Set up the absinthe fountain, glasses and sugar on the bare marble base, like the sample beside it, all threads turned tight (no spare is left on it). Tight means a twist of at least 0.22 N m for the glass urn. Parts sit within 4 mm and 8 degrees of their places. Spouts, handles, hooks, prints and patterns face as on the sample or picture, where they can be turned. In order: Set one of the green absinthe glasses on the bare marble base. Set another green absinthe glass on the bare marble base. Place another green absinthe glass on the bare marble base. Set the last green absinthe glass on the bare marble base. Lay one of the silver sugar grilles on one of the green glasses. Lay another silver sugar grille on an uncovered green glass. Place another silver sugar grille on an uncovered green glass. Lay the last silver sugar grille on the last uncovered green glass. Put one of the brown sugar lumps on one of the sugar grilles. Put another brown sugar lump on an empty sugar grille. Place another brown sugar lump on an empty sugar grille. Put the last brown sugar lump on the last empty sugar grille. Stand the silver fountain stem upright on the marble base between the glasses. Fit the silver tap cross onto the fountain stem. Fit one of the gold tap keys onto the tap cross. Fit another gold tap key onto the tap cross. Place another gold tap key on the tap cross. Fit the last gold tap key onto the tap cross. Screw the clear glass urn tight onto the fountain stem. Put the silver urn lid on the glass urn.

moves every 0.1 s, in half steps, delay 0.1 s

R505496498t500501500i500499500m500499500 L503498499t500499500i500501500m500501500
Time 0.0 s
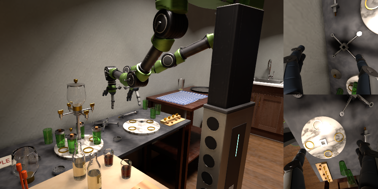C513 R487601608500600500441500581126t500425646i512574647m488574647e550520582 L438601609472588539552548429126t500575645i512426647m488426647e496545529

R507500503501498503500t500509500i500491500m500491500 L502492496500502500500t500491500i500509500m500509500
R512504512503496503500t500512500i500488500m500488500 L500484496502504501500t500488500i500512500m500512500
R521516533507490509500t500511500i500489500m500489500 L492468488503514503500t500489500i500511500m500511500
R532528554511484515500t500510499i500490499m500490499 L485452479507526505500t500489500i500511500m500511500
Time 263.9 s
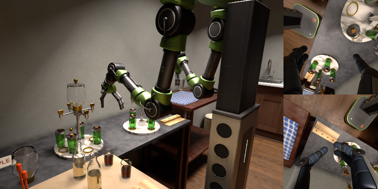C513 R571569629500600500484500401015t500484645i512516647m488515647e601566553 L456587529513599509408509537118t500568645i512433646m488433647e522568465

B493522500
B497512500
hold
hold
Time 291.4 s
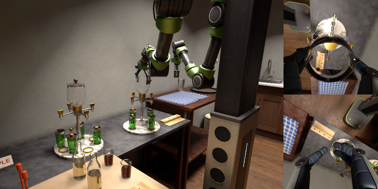C513 R568552623500600500484500401015t500484645i512516647m488515647e596548544 L503561604500600500427499568090t500554645i512446647m488446647e524526508

L498500495500532500500
L500500496500524500500
hold
hold
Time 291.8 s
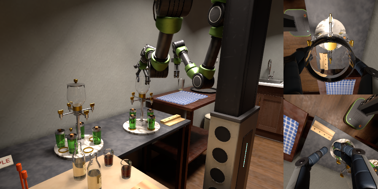C513 R568552623500600500484500401015t500484645i512516647m488515647e596548544 L503561604500600500438499579090t500554645i512446647m488446647e523527506

hold
hold
L500500496500512500500
L500500496500522500500
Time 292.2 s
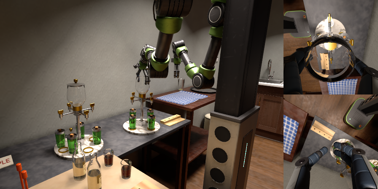C513 R568552623500600500484500401015t500484645i512516647m488515647e596548544 L503561604500600500440499580090t500554645i512446647m488446647e523527506

L500500496500530500500
L500500496500532500500
L500500496500524500500
hold
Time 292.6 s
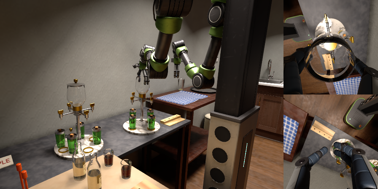C513 R568552623500600500484500401015t500484645i512516647m488515647e596548544 L503561604500600500453499588090t500554645i512446647m488446647e522528505

hold
hold
hold
L499500497500496500500t500471497i500524499m500524499
L499500497500492500500t500490501i500508501m500508501
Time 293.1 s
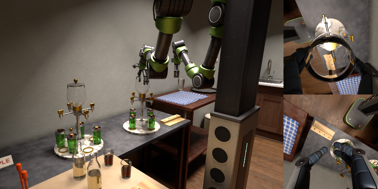C513 R568552623500600500484500401015t500484645i512516647m488515647e596548544 L503561604500600501457499590090t500554645i512446647m488446647e522528505

L499498497500482500500t500501500i500499500m500499500
L499498497500468500500t500502500i500498500m500498500
L499500497501432498500t500502500i500497500m500497500
L501500498500396500500t500502500i500497500m500497500
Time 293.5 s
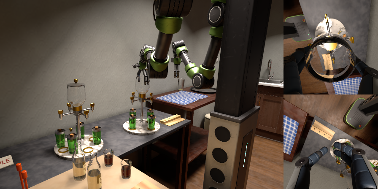C513 R568552623500600500484500401015t500484645i512516647m488515647e596548544 L503561604500600500447500585096t500557645i512444647m488444647e522528506

L501498498500368500500i500498500
L502494501499356502500t500501500i500501500m500499500
L500494500501350503500i500501500m500501500
L500494500501350503500m500501500
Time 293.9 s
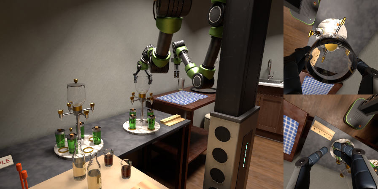C513 R568552623500600500484500401015t500484645i512516647m488515647e596548544 L503562604501600499405501531099t500559645i512442647m488442647e525521512

L497496497501358503500
L497496497499366502500
L496496494499394502500
L499494493499432502500
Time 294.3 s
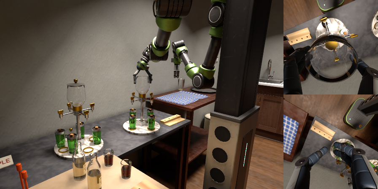C513 R568552623500600500484500401015t500484645i512516647m488515647e596548544 L503562605501600500411501455100t500559645i512443647m488443647e525505524

Lt500499501
L501496492
Lt500499500
hold
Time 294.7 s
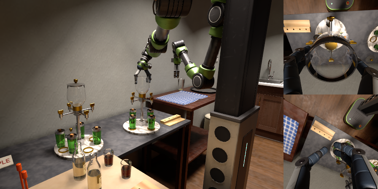C513 R568552623500600500484500401015t500484645i512516647m488515647e596548544 L503561605500600500422500437099t500559645i512443647m488443647e523495529

L500498494500506500500t500499500i500504500m500504500
L500498496500538500500i500505500m500505500
L502498496500574500500i500505500m500505500
L502500494500606500500t500495501i500502500m500501500
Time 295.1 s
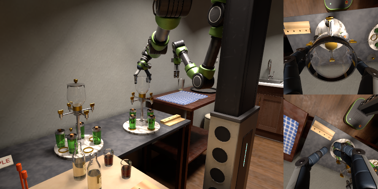C513 R568552623500600500484500401015t500484645i512516647m488515647e596548544 L503561605500600500419500441096t500559645i512445647m488446647e523497529

L501498492500624500500t500480501i500512501m500511501
L499498491500634500500t500466498i500523500m500522500
L499498493501638503500t500460495i500530498m500529498
L498498495501638503500
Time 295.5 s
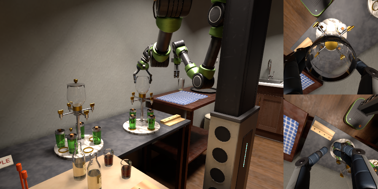C513 R568552623500600500484500401015t500484645i512516647m488515647e596548544 L503561605501600499400501509091t500555645i512446647m488447647e525514519

L498498495501638503500t500463496i500531498m500530498
L498498495502638501500t500466496i500529498m500528498
L497498497502638501500t500469497i500527498m500526498
L497498497502610501500t500470498i500526499m500525499
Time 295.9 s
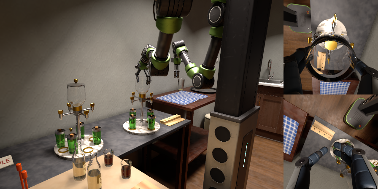C513 R568552623500600500484500401015t500484645i512516647m488515647e596548544 L503561604500600499427501569090t500554645i512446647m488447647e524525509

Lt500471498i500525499m500524499
L498498499503530499500t500472498i500524499m500523499
L498498499503510499500t500473498i500523499m500522499
Lt500474499
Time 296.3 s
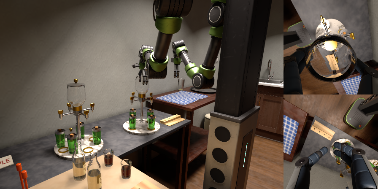C513 R568552623500600500484500401015t500484645i512516647m488515647e596548544 L503561604500600499467501594091t500554645i512446646m488447647e521528505

hold
Lt500475499i500523500m500522500
L500498496t500483500i500515500m500514500
L500498496502496501500t500496500i500504500m500503500
L500498496502492501500t500501500i500499500m500499500
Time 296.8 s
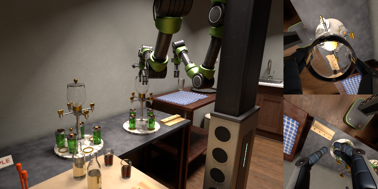C513 R568552623500600500484500401015t500484645i512516647m488515647e596548544 L503561604500600499468501595091t500555645i512445646m488446646e520528505

L502498496504488502500t500502500i500498500m500498500
L502498496504478502500t500503500i500497500m500497500
L502498494502450501500t500503500i500497500
L502498496502420501500m500498500
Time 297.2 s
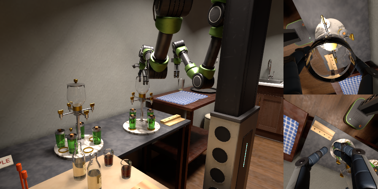C513 R568552623500600500484500401015t500484645i512516647m488515647e596548544 L503561604500600500462500593097t500557645i512443646m488443646e521528505

L502498496502400501500i500500501m500499500
L501498498502400501500i500501500
L501498498502430501500
hold
